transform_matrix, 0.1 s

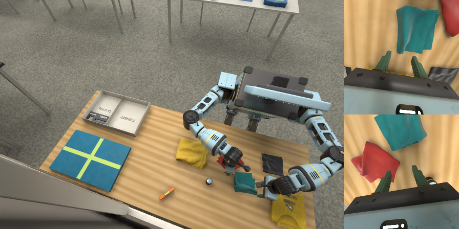R 542 -103 87, 1 15 -99, 100 -1 0, 55. L 602 85 76, 0 -14 -99, -100 1 0, 55. Base. Camera 908 -321 1136, -51 -19 -84, -32 95 -2
right matrix: 0.011 1.000 0.006 0.542 0.988 -0.011 0.153 -0.103 0.153 0.004 -0.988 0.087; gripper: 0.055
left matrix: -0.009 -1.000 -0.004 0.602 -0.991 0.009 -0.136 0.085 0.136 0.003 -0.991 0.076; gripper: 0.055
base: 0.000 0.000 0.000

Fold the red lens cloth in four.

right matrix: 0.011 1.000 0.006 0.542 0.988 -0.012 0.152 -0.104 0.152 0.004 -0.988 0.087
left matrix: -0.009 -1.000 -0.005 0.602 -0.991 0.010 -0.136 0.085 0.136 0.004 -0.991 0.076
